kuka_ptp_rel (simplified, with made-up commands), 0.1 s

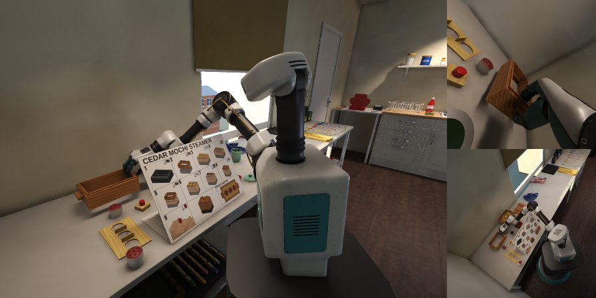R joints -32 130 100 71 23 19, 619 -361 977, 48 4 -87, 61 70 37, 28, tips 15 27 125, 21 68 128, 3 71 129, -10 41 66, -21 39 59. Torso joints 248. Base. Camera 181 454 1399, 3 -94 -34, -100 -4 1

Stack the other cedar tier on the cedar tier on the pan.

PTP_REL {A1 0.25, A2 -0.92, A3 -1.11, A4 -4.20, A5 0.68, A6 3.40}
GRIP(12.7)
